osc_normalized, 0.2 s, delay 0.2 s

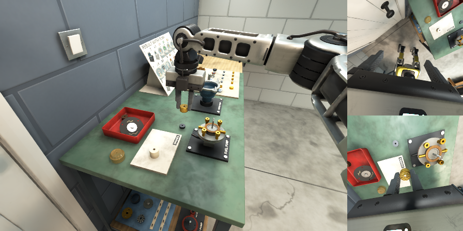R 521 -264 167, 0 0 -100, -70 -72 0, 27. L 380 135 457, 0 0 -100, 0 -100 0, 110. Base. Head -25 36. Camera 119 -37 460, 73 -34 -59, -42 -91 0

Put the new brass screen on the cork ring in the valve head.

[-0.129, -0.179, -0.010, 0.000, 0.000, 0.000, 0.55, 0.000, 0.000, 0.000, 0.000, 0.000, 0.000, -1.00, 0.000, 0.000, 0.000, 0.000, 0.000]
